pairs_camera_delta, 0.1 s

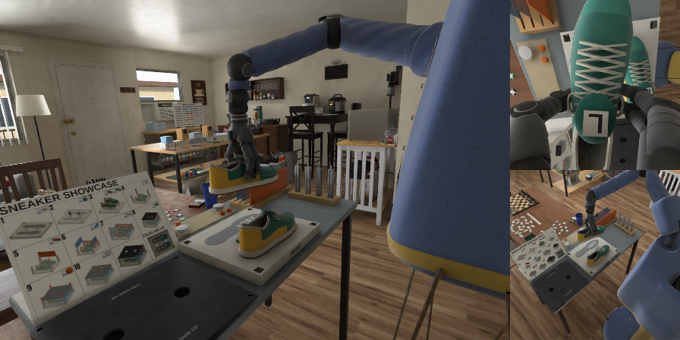R -48 6 1004, 4 97 23, 67 14 -73, 70, tips 0 -45 176, 15 49 178, -15 46 178. Base. Camera 476, -4 -97 -23

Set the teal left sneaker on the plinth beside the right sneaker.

position x=-24 y=+45 z=-13 rotation rx=-0.4 ry=-7.3 rz=-1.7 grip=-15 thumb thumb_x=+0 thumb_y=+30 thumb_z=-8 index index_x=+0 index_y=-25 index_z=-4 middle middle_x=+0 middle_y=-25 middle_z=-4 | base forward=+0 left=+0 turn_left=+0.0
